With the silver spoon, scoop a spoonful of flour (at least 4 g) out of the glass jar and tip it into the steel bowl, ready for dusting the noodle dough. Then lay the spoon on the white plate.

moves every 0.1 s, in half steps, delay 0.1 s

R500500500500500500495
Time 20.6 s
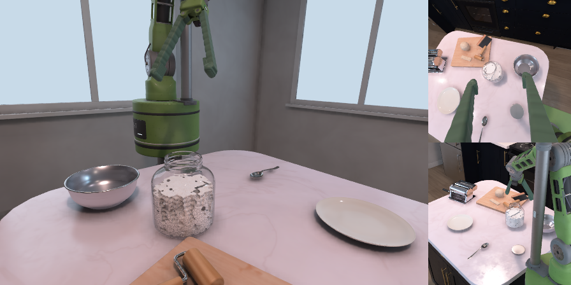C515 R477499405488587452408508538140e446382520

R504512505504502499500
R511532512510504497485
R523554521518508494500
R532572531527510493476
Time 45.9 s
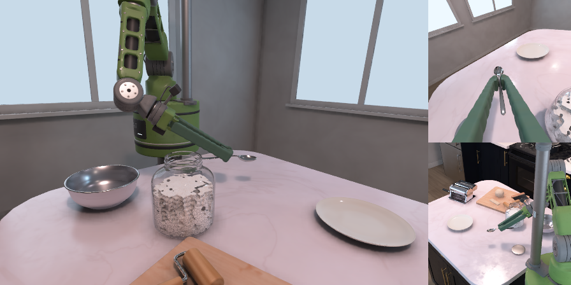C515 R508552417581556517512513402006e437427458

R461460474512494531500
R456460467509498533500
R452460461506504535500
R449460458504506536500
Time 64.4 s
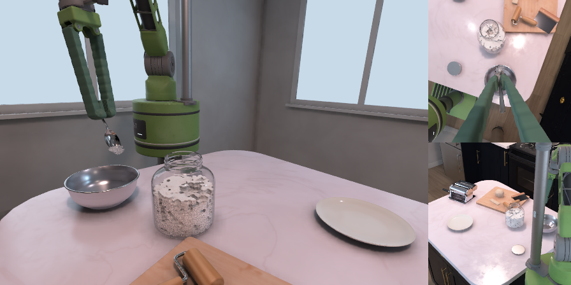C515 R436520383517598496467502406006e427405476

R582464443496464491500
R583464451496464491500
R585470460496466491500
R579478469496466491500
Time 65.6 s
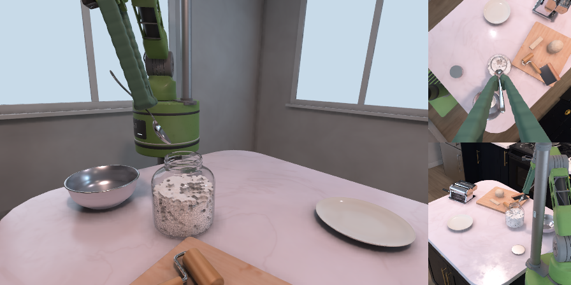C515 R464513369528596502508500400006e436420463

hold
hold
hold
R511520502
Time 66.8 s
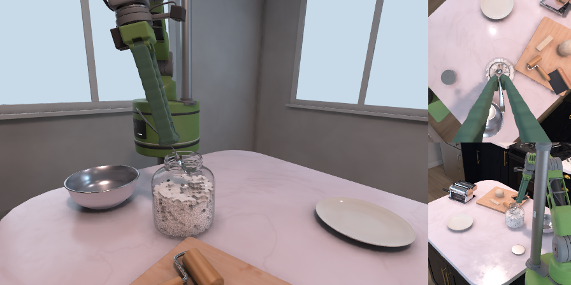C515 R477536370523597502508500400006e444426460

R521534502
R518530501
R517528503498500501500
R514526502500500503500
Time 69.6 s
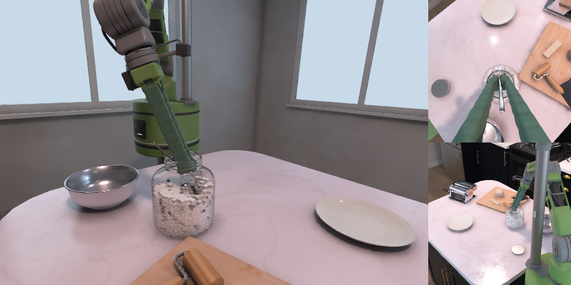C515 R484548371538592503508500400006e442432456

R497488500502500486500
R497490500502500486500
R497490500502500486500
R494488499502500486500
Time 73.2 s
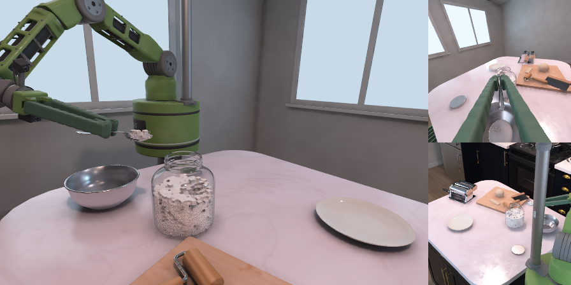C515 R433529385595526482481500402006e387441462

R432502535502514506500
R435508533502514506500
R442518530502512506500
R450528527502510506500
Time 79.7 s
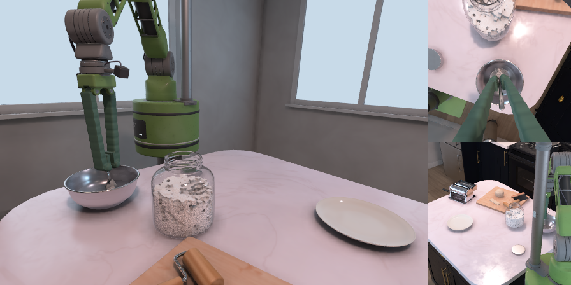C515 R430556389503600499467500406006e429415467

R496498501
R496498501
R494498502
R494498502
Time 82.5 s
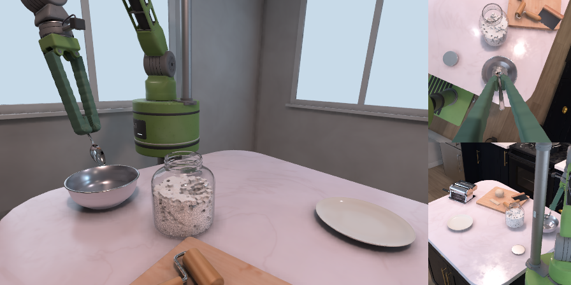C515 R418533393526596491467500405006e416403481

R534482472496502495500
R555472460494500495500
R571466451491500491500
R578460448492500489500
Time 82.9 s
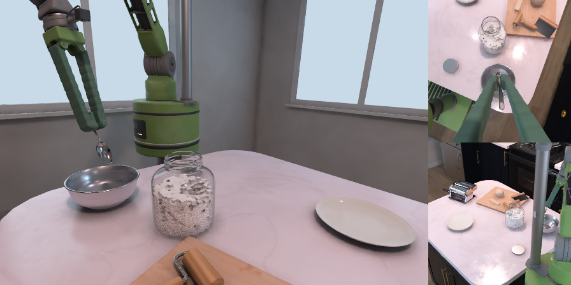C515 R429528385529595487467498406006e420403479

R579458449492500489500
R580456454492500489500
R584454459491498487500
R585454460491498487500
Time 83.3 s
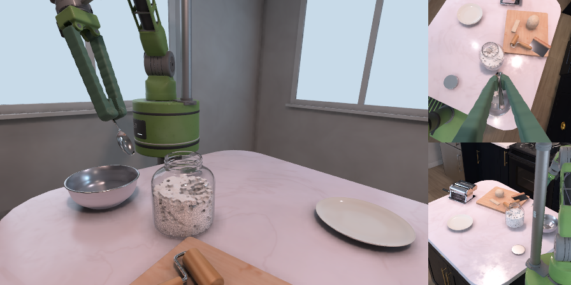C515 R447518375537591482467495406006e425404478

R584456463493498488500
R587454466493498488500
R588452471493498488500
R587452476495498486500
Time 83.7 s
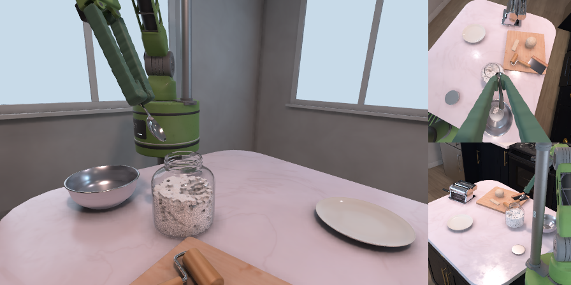C515 R466508368544587479468493406006e431405476

R588452478494498485500
R589454480494496485500
R590456484495496486500
R594462486495496486500
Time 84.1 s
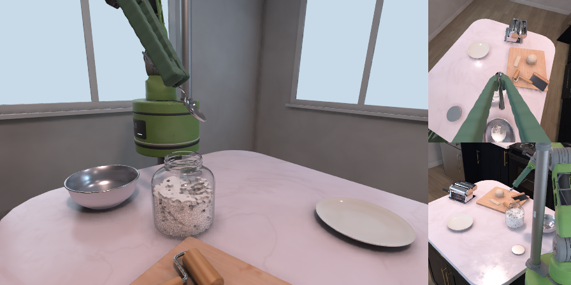C515 R488497363553581477470493405006e436406475

R598470488495496484500
R600480491494494482500
R600488491494494482500
R601498493497494482500
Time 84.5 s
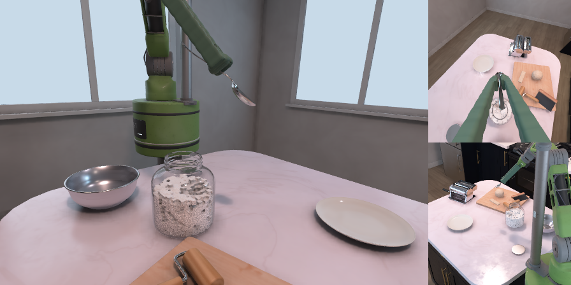C515 R507494361562575477473493404006e442409473

R602506495497494482500
R602518495494494482500
R601528496494496482500
R600540498497498482500
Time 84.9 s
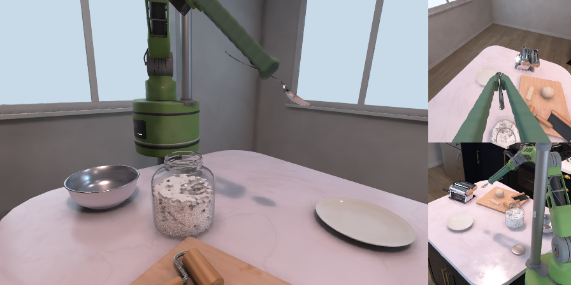C515 R532498360573565478476494403006e449416468

R596552499498498484500
R593560499497500485500
R590564501498502487500
R586568506499502488500
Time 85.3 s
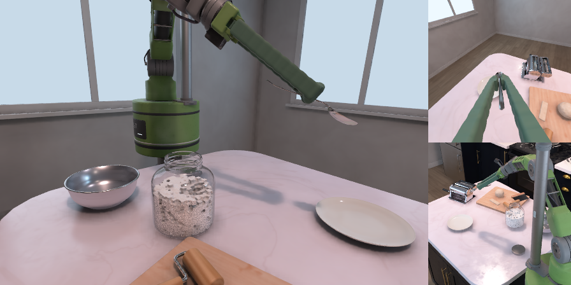C515 R553511360579558478476496403006e458426463

R583572509499504488500
R577578511499504491500
R571582513500506493500
R568584515501506494500
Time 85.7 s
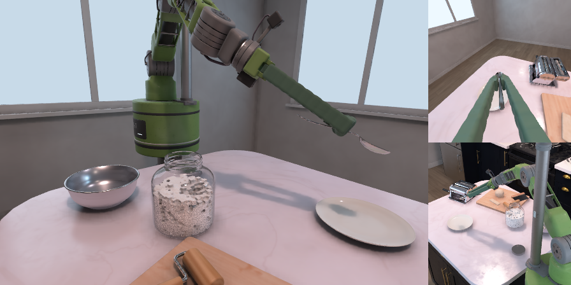C515 R568525362581553477474497403006e468436460

R564588520501506494500
R558590522500508497500
R551592522502508499500
R541590522503506500500
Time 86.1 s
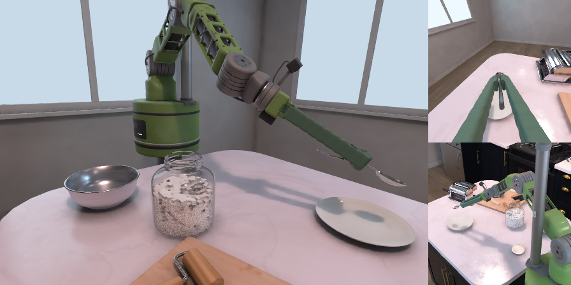C515 R581545367581552474470499405006e477448459

R531586519501506502500
R519568513
R508548507500502500500
R501524504
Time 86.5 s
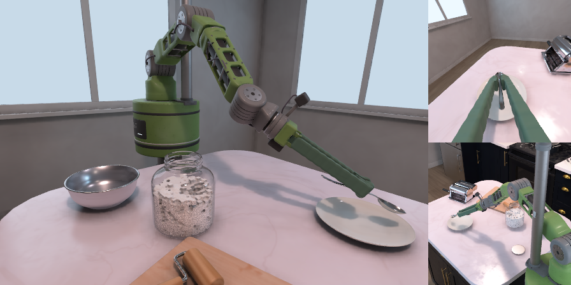C515 R586560369580553472467500406006e482457459

R501508502
hold
hold
R497512500
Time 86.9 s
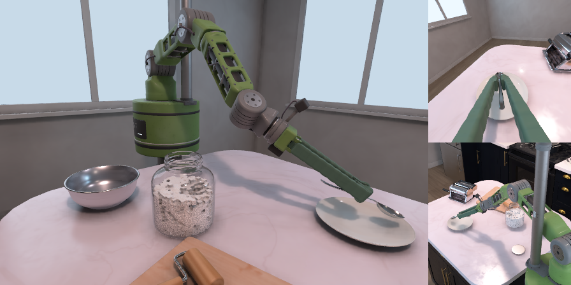C515 R586561370580552472467500406006e482458459

R498524501
R500530500
R502528499
R500528500
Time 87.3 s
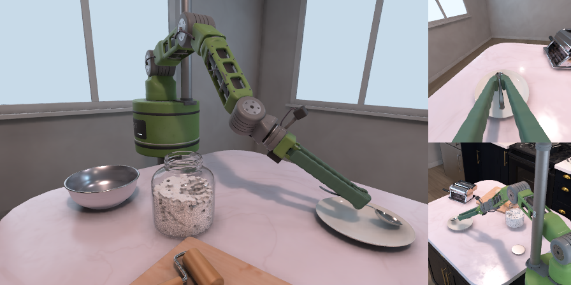C515 R586567370580553472467500406006e482463458

R500528500
R499528498
R500526500
R500516500
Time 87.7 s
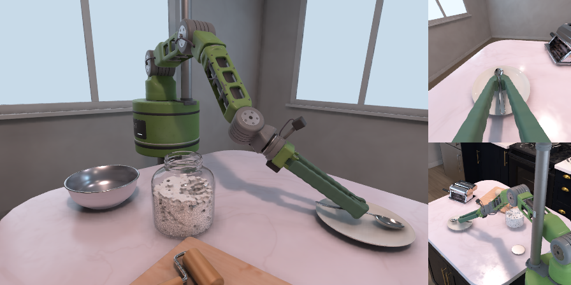C515 R586573370581552472467500406006e482467457

hold
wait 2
R500500500500500500524
hold
hold
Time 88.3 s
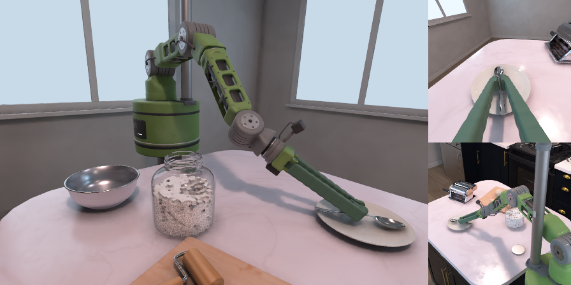C515 R586574370581552472467500406006e483468457

hold
hold
hold
hold
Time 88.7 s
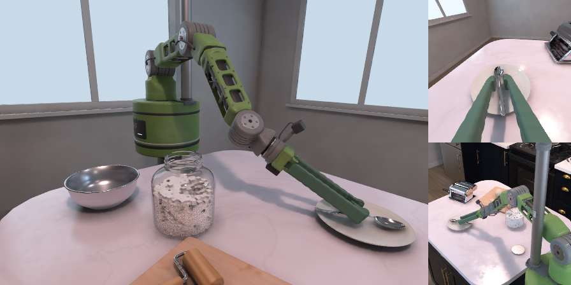C515 R586574370580552472467500406030e483468457

hold
R500490500500500500507
R500472500
R491450504500500500514
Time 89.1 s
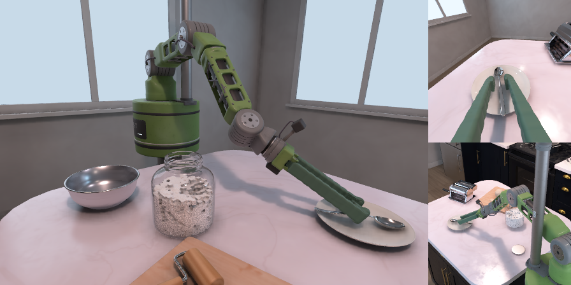C515 R586571370581552472467500406030e482466457

R476436508
R462432513501500502517
R455434516
R459446515501498502505
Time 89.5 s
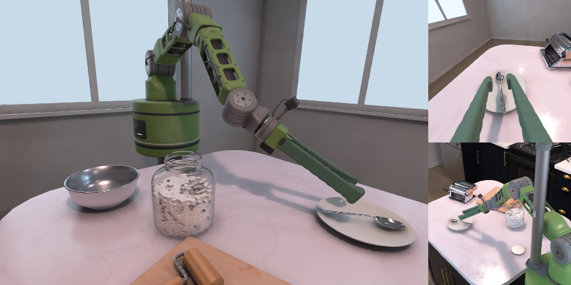C515 R578557372580552471466500406048e478449460

R469462512
R483478507
hold
hold
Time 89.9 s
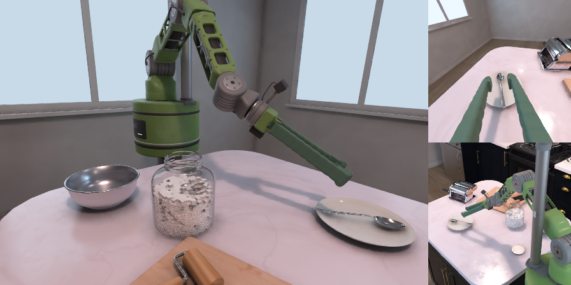C515 R574551374580553472467500406050e475442461

hold
hold
hold
hold
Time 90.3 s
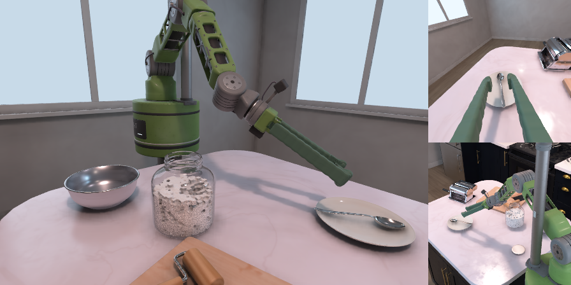C515 R574551374580553472467500406050e475443461

R500500500
hold
hold
hold
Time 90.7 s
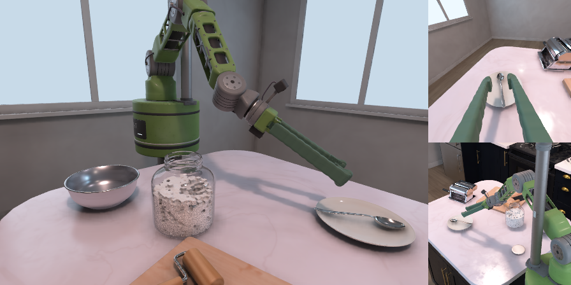C515 R574551374580553472467500406050e475443461

done
